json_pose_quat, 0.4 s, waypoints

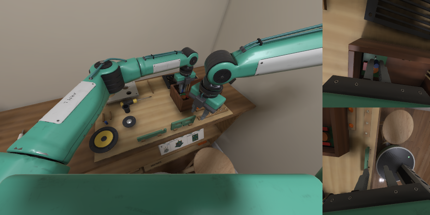R 401 -159 169, 0 0 -100, -79 -61 0, 39. L 646 -134 80, 0 0 -100, 35 -94 0, 13. Base. Head 0 50. Camera 133 -2 535, 63 0 -77, 0 -100 0
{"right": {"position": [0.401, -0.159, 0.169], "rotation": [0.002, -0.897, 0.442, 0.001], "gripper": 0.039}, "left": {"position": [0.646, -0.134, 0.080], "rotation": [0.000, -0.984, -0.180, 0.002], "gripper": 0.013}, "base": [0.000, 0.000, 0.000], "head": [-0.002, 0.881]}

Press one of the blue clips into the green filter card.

{"right": {"position": [0.400, -0.160, 0.169]}, "left": {"position": [0.646, -0.133, 0.070], "rotation": [0.000, -0.984, -0.179, 0.002], "gripper": 0.000}}
